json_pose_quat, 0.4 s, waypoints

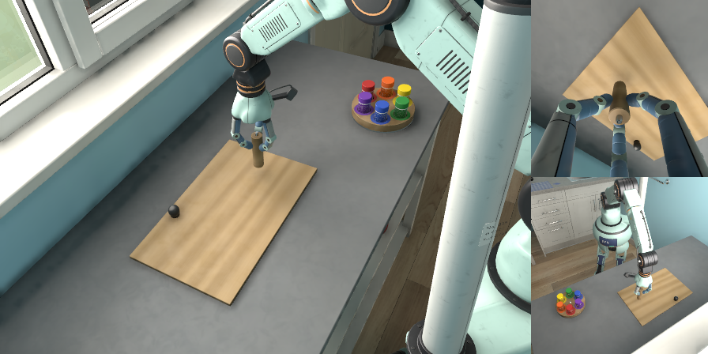R 502 308 115, 1 1 -100, -87 49 -1, 20, tips 0 -19 146, 16 9 146, -14 8 146. Base. Camera -308 482 854, 68 -16 -72, -29 -96 -6
{"arm": {"position": [0.502, 0.308, 0.115], "rotation": [0.006, -0.505, 0.863, 0.000], "gripper": 0.020, "thumb": [0.000, -0.019, 0.146], "index": [0.016, 0.009, 0.146], "middle": [-0.014, 0.008, 0.146]}, "base": [0.000, 0.000, 0.000]}

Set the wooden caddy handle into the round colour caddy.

{"arm": {"position": [0.543, 0.169, 0.148], "rotation": [0.005, -0.505, 0.863, 0.000], "gripper": 0.005, "thumb": [0.000, -0.005, 0.139], "index": [-0.002, 0.000, 0.136], "middle": [0.004, -0.002, 0.135]}}
